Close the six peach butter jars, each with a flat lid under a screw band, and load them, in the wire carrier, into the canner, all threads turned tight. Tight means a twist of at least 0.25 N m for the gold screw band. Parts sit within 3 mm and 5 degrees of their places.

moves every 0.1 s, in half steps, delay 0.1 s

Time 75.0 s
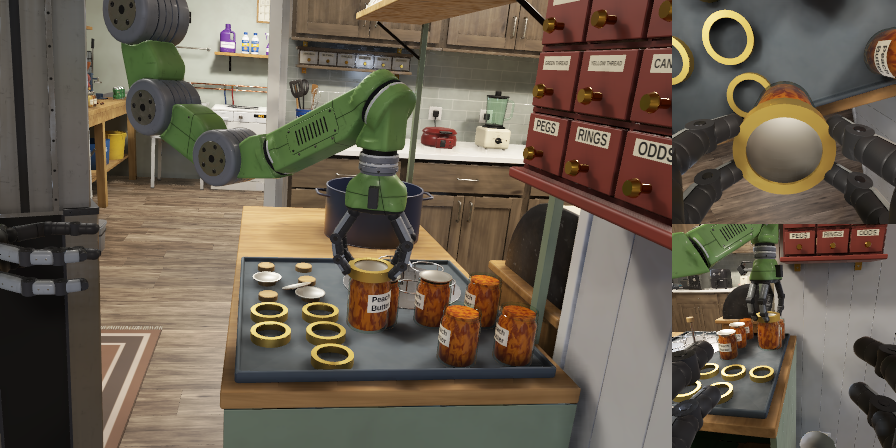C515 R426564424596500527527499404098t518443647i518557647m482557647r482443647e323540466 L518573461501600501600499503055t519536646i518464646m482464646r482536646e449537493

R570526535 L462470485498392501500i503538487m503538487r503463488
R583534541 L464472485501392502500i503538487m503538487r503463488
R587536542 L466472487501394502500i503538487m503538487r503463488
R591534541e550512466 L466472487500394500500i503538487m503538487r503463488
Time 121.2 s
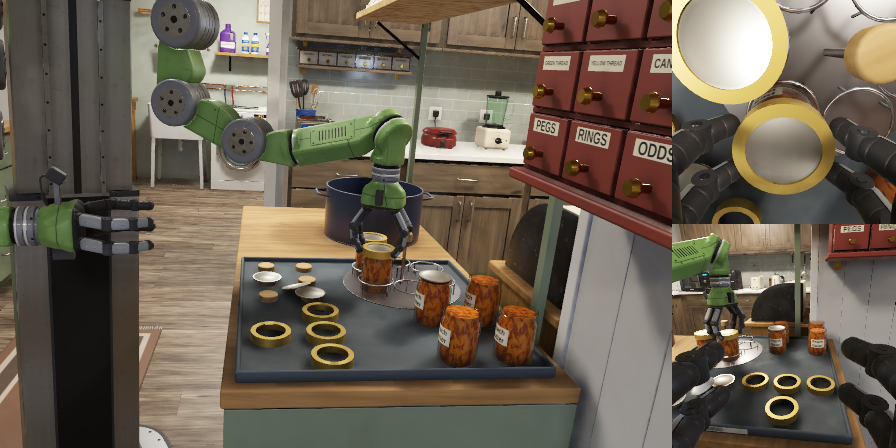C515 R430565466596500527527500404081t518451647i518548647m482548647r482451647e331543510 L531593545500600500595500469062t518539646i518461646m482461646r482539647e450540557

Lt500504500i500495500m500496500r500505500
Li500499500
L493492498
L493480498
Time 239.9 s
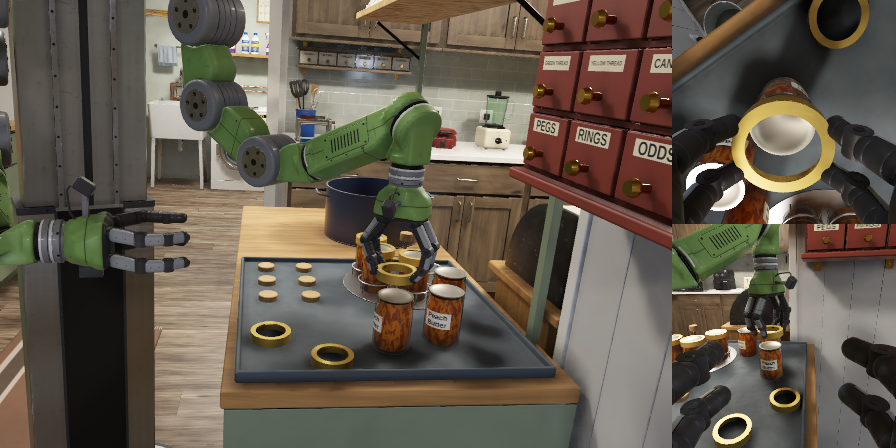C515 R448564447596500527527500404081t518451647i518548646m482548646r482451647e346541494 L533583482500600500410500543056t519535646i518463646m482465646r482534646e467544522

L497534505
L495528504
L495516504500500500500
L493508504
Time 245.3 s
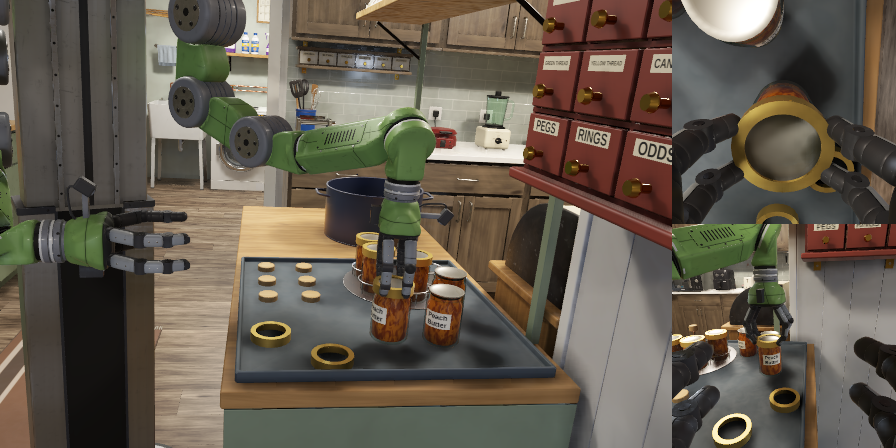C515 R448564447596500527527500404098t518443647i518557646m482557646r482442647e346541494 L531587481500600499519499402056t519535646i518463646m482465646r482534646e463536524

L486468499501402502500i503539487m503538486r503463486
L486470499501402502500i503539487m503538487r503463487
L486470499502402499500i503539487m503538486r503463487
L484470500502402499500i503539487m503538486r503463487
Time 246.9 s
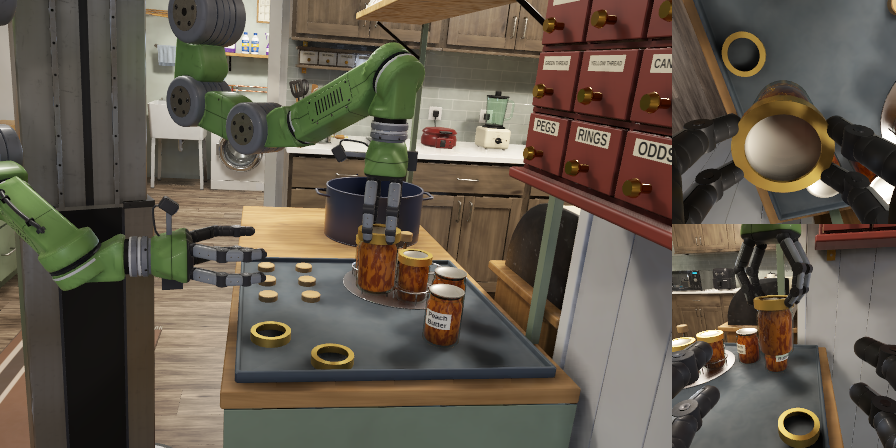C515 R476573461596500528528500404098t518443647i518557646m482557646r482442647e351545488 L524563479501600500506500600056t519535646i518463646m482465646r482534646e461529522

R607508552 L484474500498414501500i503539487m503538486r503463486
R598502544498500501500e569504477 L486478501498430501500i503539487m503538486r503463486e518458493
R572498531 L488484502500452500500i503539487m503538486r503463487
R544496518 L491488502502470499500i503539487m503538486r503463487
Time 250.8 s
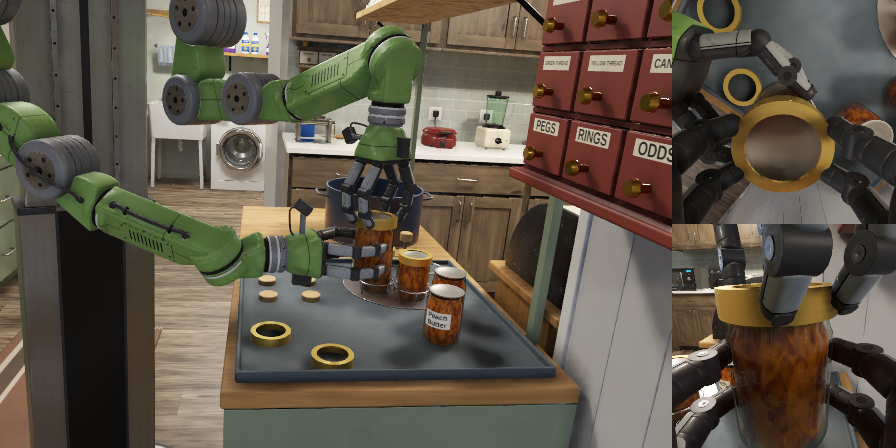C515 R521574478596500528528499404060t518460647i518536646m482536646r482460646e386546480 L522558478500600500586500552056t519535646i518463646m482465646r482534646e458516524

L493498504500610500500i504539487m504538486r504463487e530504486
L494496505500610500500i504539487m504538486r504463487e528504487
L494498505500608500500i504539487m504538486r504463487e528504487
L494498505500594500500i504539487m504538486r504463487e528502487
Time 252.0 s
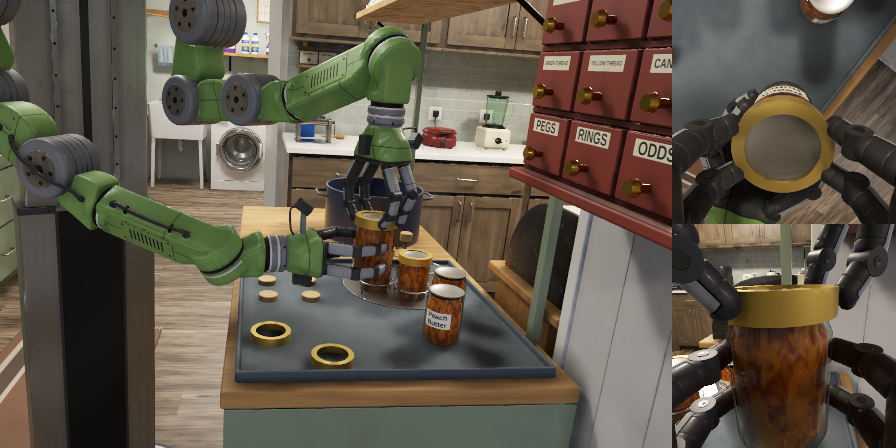C515 R521574478596500528528500404060t518460647i518536646m482536646r482460646e387546480 L522558478499600500563500422056t519535646i518463646m482465646r482534646e458516524

L494496505502514499500i504539487m504538486r504463487
L494496505502520499500i504539487m504538486r504463487
L494496505502532499500t499474492i504539487m504538486r504463487
L495498504500542500500i504539487m504538486r504463487
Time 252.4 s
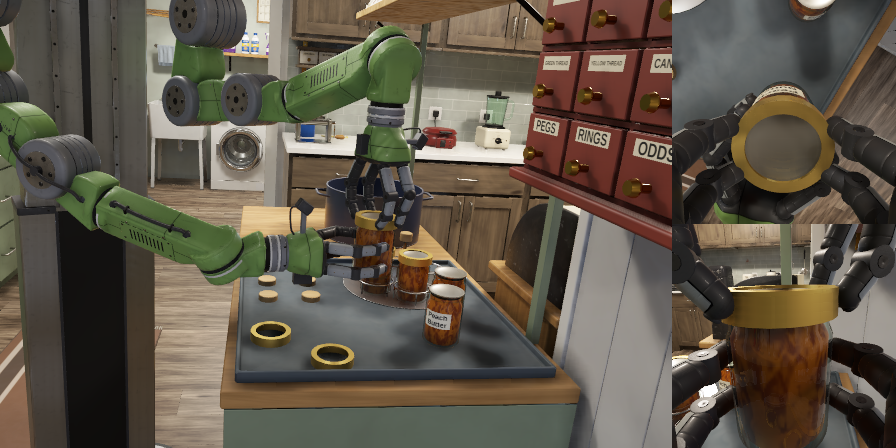C515 R521574478596500528528500404060t518460647i518536646m482536646r482460646e386546480 L522558478500600500552500414056t519535646i518463646m482465646r482534646e458516524

L495498504500544500500i504539487m504538486r504463487
L495496504502544499500i504539487m504538486r504463487
L495490504500544497500i504539487m504538486r504463487
L497482503498538494500i504539487m504538486r504463487
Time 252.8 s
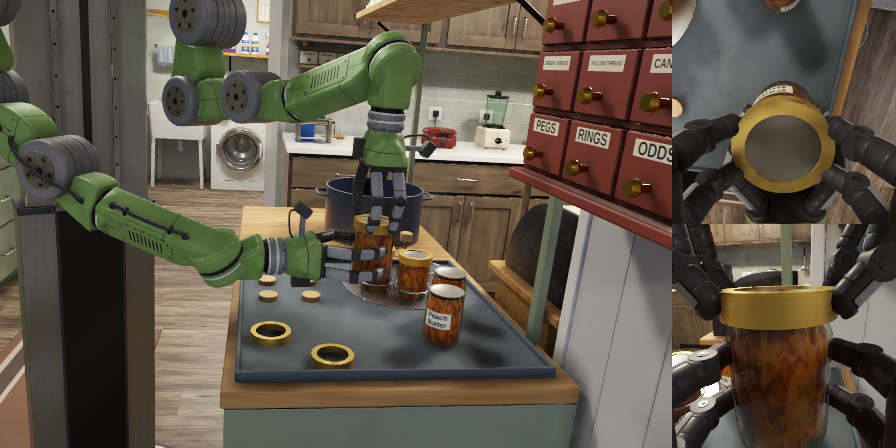C515 R520576478596502528528501404060t518460647i518536646m482536646r482460646e386547480 L521561479497600502517502401056t519535646i518463646m482465646r482534646e458515524

L501472502496526493500t499474493i504539487m504538486r504463487
L503464500496518493500i505539487m504538486r504463487
L504460499495516491500i505538487m504538486r504463487
R493496501500500500500 L494496502499496498500
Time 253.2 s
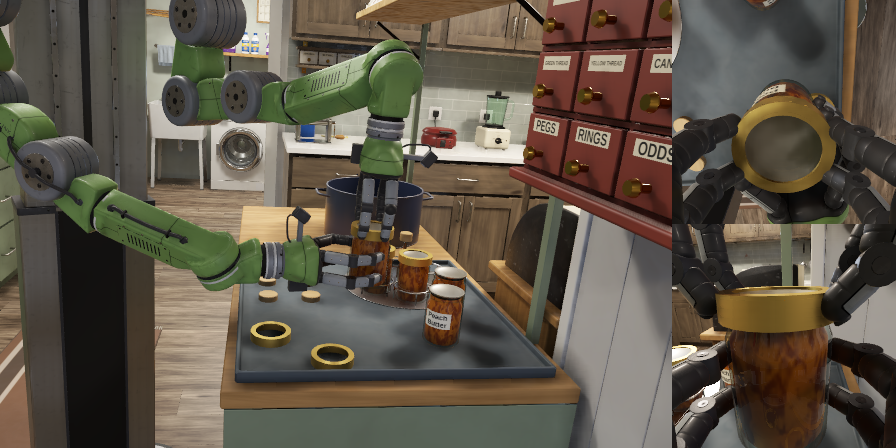C515 R520578478596502527527501404060t518460647i518536646m482536646r482459646e386547480 L520563479495600502500502400056t519536646i518463646m482465646r482534646e458515525

L494492502
hold
hold
hold
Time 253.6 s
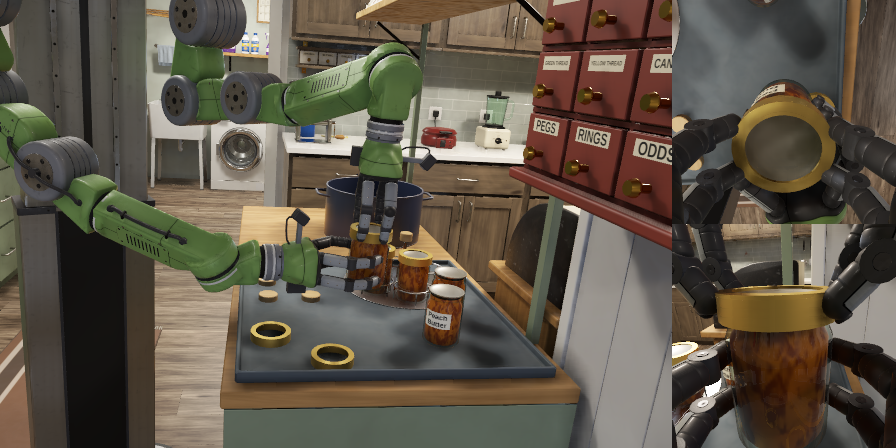C515 R519579479596503527527502404060t518460647i518536646m482536646r482460646e385547480 L520564479495600501504502400056t518536646i518463646m482465646r482534646e458516525

L496486501500508497500e529504481
L497486503500514497500e530508483
L494492502502510499500
L493498504
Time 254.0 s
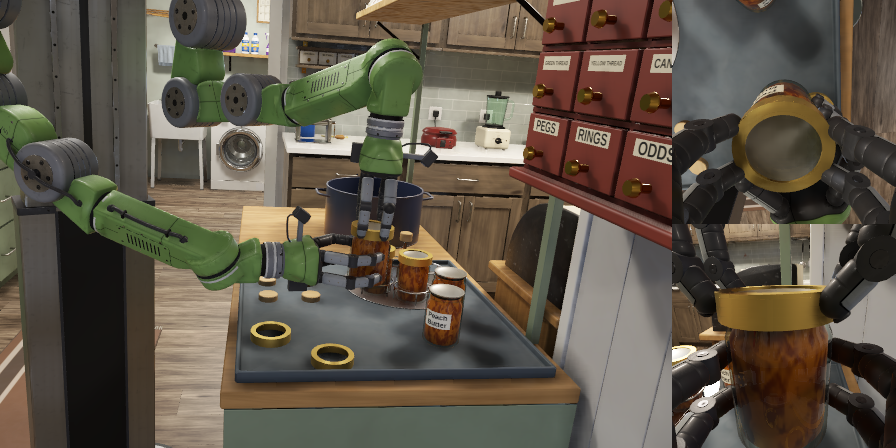C515 R520578478596503527527501404060t518460647i518536646m482536646r482460646e385548480 L520563479496600501499501400056t519536646i518463646m482465646r482534646e458517525

hold
hold
Rt500514498i500480496m500480496r500521497
Rt500499500i500499500m500499500r500500501
Ri500501500m500501500r500499500
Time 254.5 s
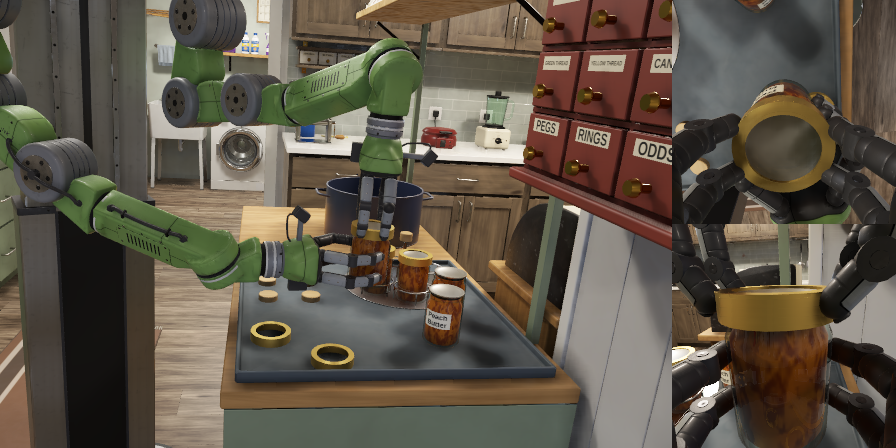C515 R520578478597503526526501403061t518459647i518536646m482536646r482459647e385548481 L520563479496600501499501400056t519536646i518463646m482465646r482534646e458517524

Rt500499500i500502500m500502500r500499500
Rt500499500i500502500m500502500r500500499
Rt500498500i500502500m500503500r500499500
Rt500493499i500510500m500511500r500494499
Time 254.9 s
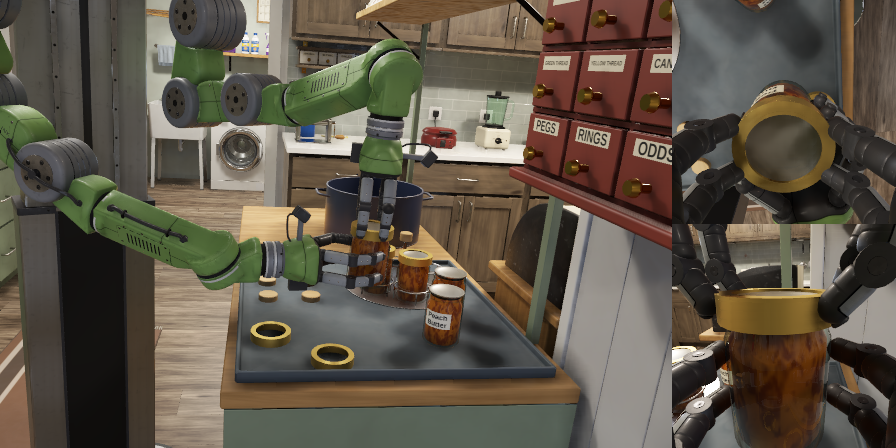C515 R520578478596502527527501404067t518456647i518539646m482538646r482455647e385548480 L520563479496600502498502400056t519536646i518463646m482465646r482534646e458516524

Rt500492500r500493500
Rt500496500
Rt500501500m500503500r500499500 L494496502
R479500499r500502500
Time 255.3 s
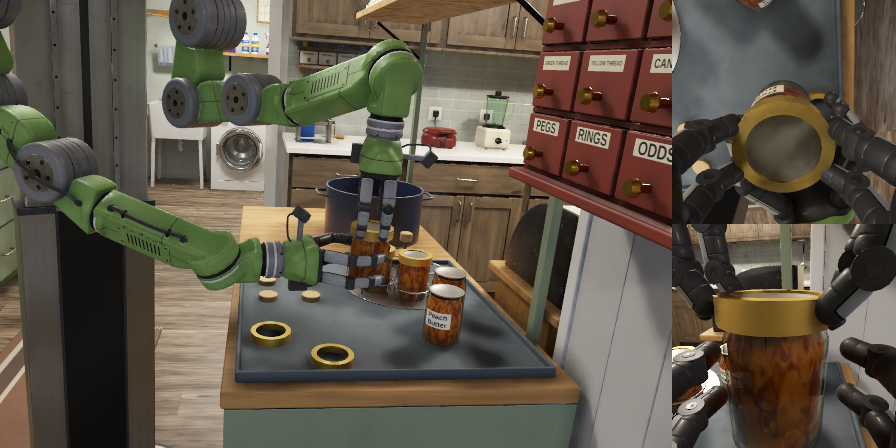C515 R520578478596502527527501404082t518449647i518547646m482548646r482449647e385548480 L520563479496600502498502400056t519536646i518463646m482465646r482534646e458516524

R458500493
R431500482 L496496511
R403500471500500497500e456504497 L502494524499498498500e532512495
R387502464 L518486547497494497500e537520501
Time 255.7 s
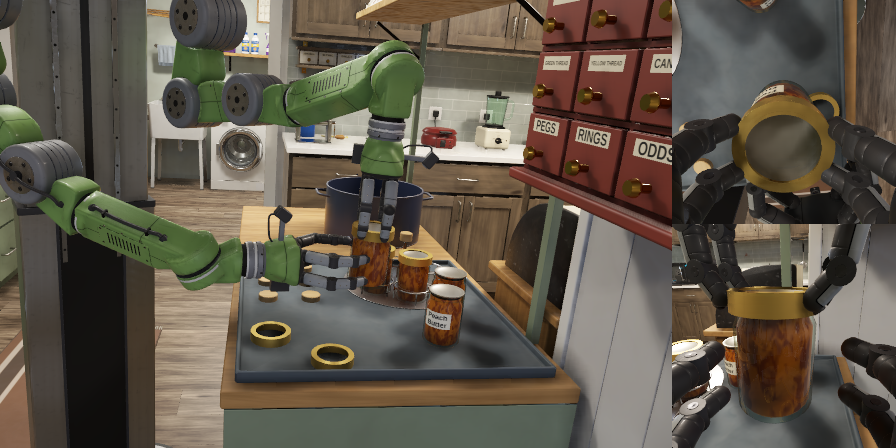C515 R507578474596503527527501404080t518452646i518548646m482548646r482451646e373550481 L522562481496600501498501400056t518536646i518463646m482465646r482534646e458517525

R383502462499498496500 L532494577502488499500
R386500459 L545492598502486499500
R392494457 L550490604502484499500
R393482456500500497500 L549488607500484497500
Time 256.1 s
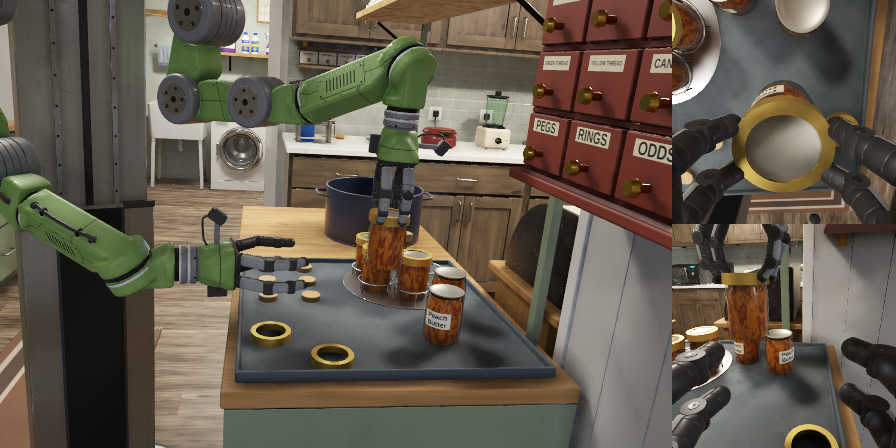C515 R486577466596502528528500404080t518452646i518548646m482548646r482451647e360550484 L530560497497600501506501400056t518536646i518463646m482465646r482534646e460518529

R394468453 L545486608500484497500
R397458450 L541486609502484496500
R401452449501500494500 L538484609502484496500
R409456453 L536486610502486499500
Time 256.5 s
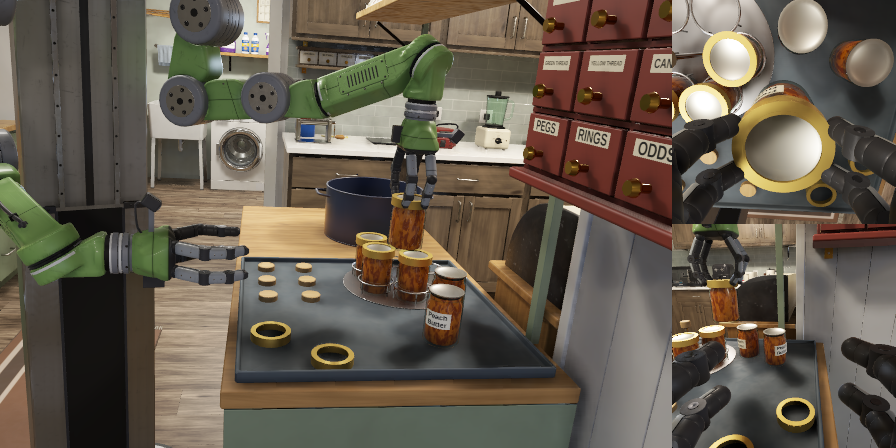C515 R464570456596501527527500404080t518452646i518548646m482548646r482451647e348548491 L542557520498600501519501402056t518536646i518463646m482465646r482534646e465515536

R422464456 L539486610502488499500
R440476464 L539488610502488496500
R458488475500498497500 L539490610502488496500
R473496486 L538494609500490497500
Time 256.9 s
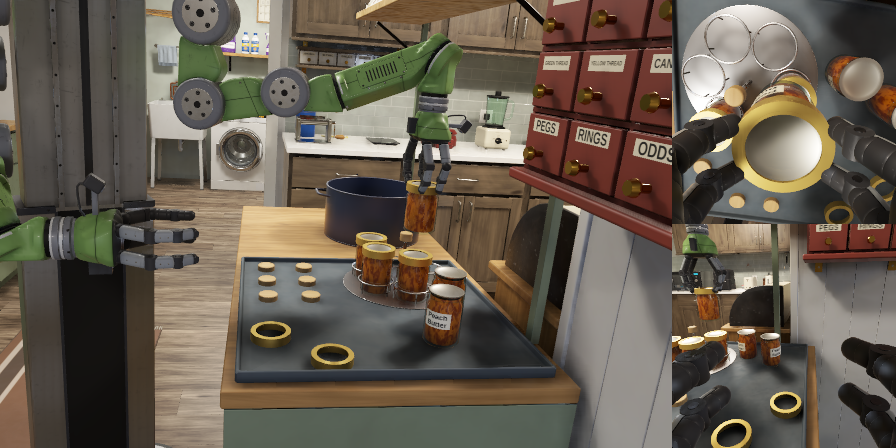C515 R449563447596500528528499404080t518452646i518548646m482548646r482451647e346546495 L553555547499600500529501404056t518536646i518463646m482465646r482534646e474512546

L538500609500492497500
L532526593502494496500
L519568564502496496500
L508590538
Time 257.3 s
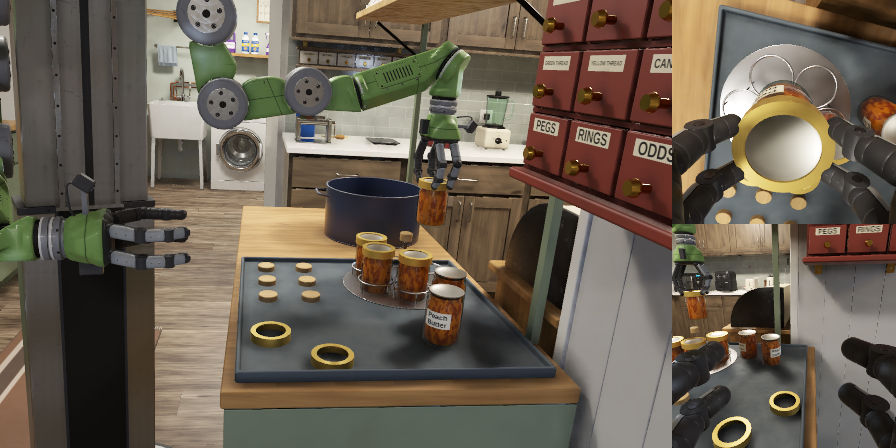C515 R448562447596499528528499404080t518452646i518548646m482548646r482451647e346546495 L561562567500600500534500406056t518536646i518463646m482465646r482534646e482514554

L502588522
L500566513
L498544507500500497500
L495522504
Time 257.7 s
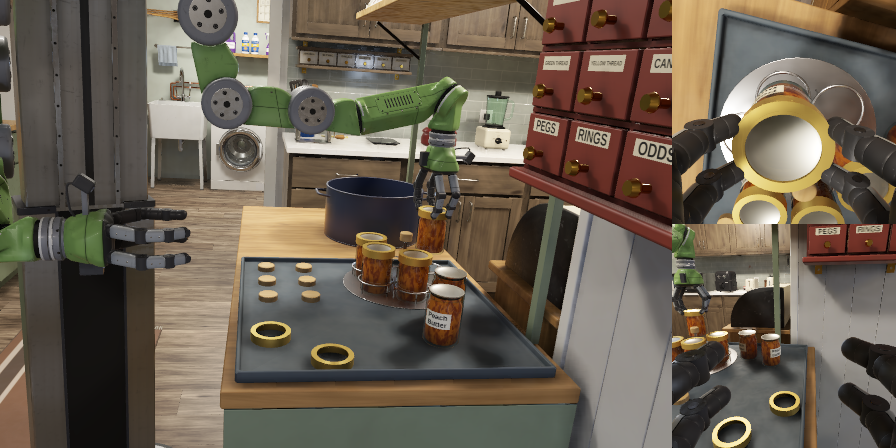C515 R448562447596499528528499404080t518452646i518548646m482548646r482451647e346546495 L563577570500600500534500406056t518536646i518463646m482465646r482534646e483521556

hold
hold
hold
hold
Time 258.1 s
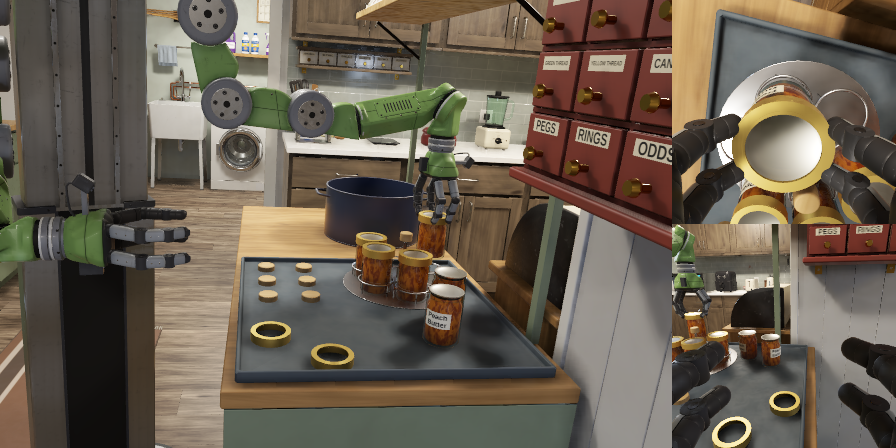C515 R448562447596499528528499404080t518452646i518548646m482548646r482451647e346546495 L563579571501600500534500406056t518536646i518463646m482465646r482534646e482523556

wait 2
R493502498 L492496499
L492496499
R493500498
hold
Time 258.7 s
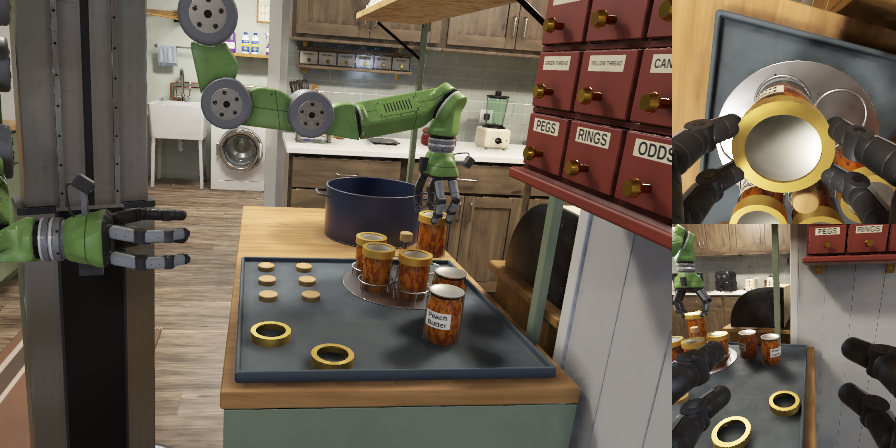C515 R448562446596499528528499404080t518452646i518548646m482548646r482451647e346546495 L563579570501600500534500406056t518536646i518463646m482465646r482534646e482523556

hold
L489510499
L484522500498498501500
L486534501
L491542502500500500500
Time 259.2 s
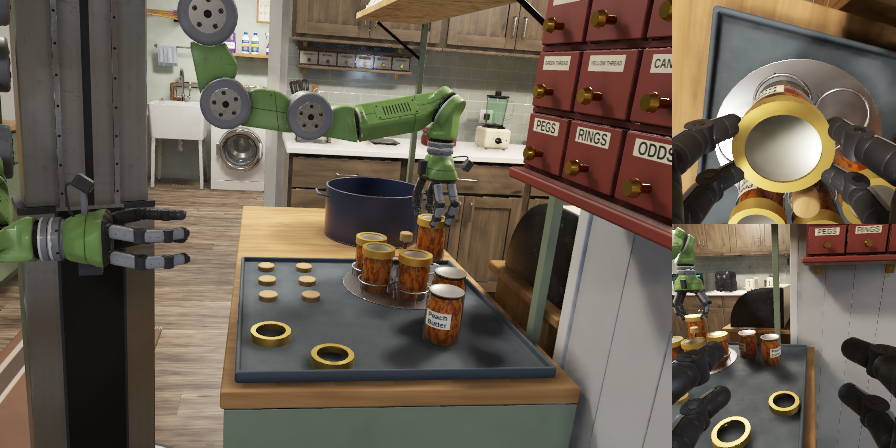C515 R448562446596499528528499404080t518452646i518548646m482548646r482451647e346546495 L562582570500600500535500406056t518536646i518463646m482465646r482534646e482525556

L493544501
L492536499
L492524499
L492516499
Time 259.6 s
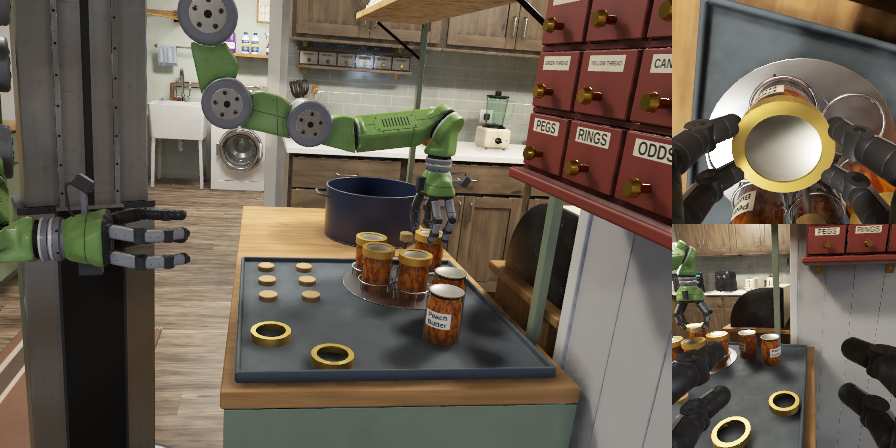C515 R448562446596499528528499404080t518452646i518548646m482548646r482451647e346546495 L562592570500600500535500406056t518536646i518463646m482465646r482534646e482529556

L490506500
L488504502
hold
hold
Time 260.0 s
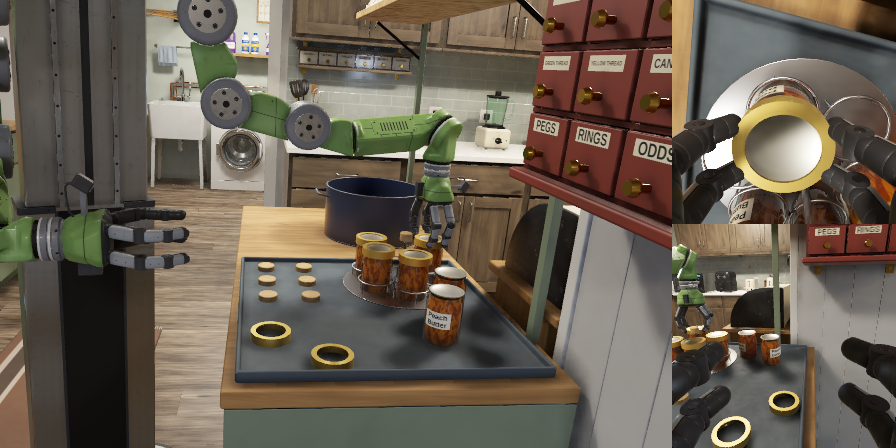C515 R448562446596499528528499404080t518452646i518548646m482548646r482451647e346546495 L562593570501600500535500406056t518536646i518463646m482465646r482534646e482529556

hold
L494498499
hold
hold
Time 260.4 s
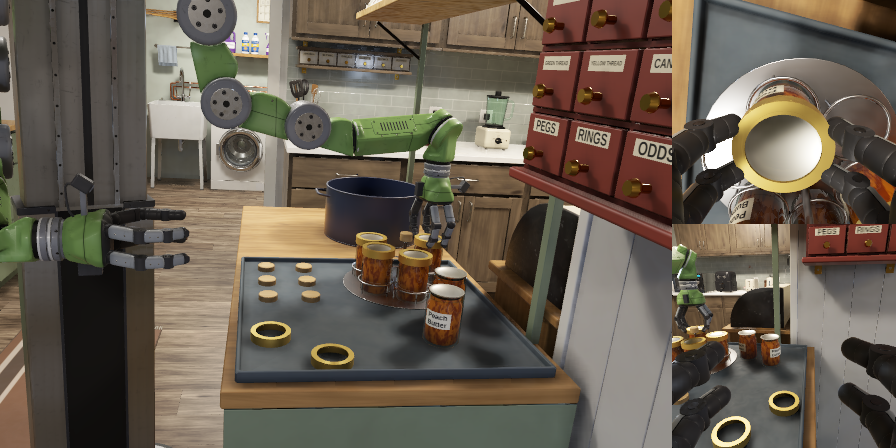C515 R448562446596499528528499404080t518452646i518548646m482548646r482451647e346546495 L562593570500600500535500406056t518536646i518463646m482465646r482534646e482529556

hold
L492496499
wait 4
L493500501t500486497i500520496m500520496r500480496
Lt500499500i500501500m500501500r500499500
Lt500501500i500499500m500499500r500501500
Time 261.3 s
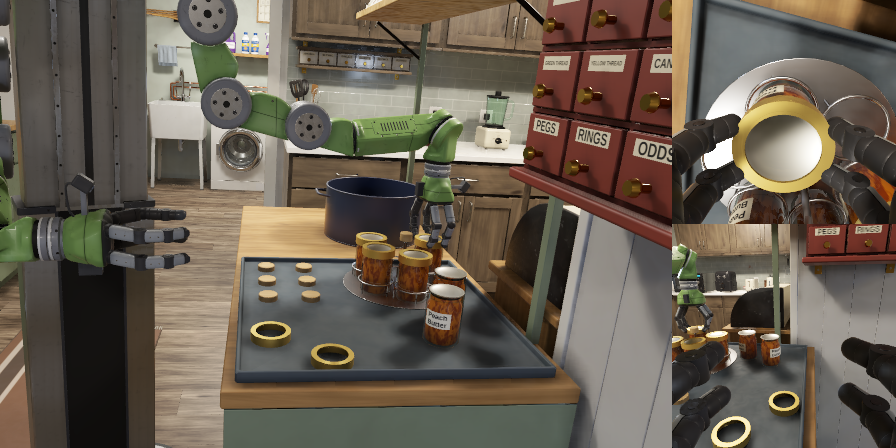C515 R448562446596499528528499404080t518452646i518548646m482548646r482451647e346546495 L562593570500600500535500406057t519536646i518463646m482465646r482534646e482529555

L493500501t500502500i500499500m500499500r500501500
Lt500502500i500499500m500499500r500501500
Lt500502500i500498500m500498500r500502500
Lt500507500i500494500m500493500r500508500
Lt500505500i500493500m500492500r500509500
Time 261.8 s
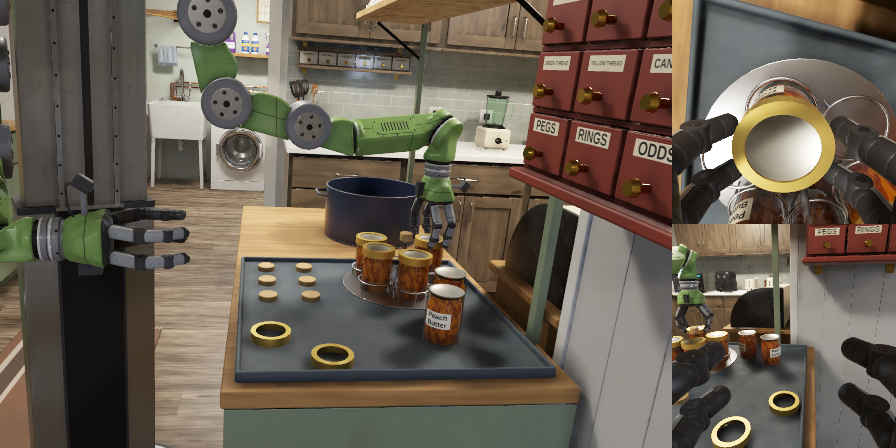C515 R448562446596499528528499404080t518452646i518548646m482548646r482451647e346546495 L562593570500600500535500406063t519539646i518460646m482462647r482537646e482529555

Li500496500m500495500r500506500
Li500499500r500502500
L490492500i500501500
L488480502
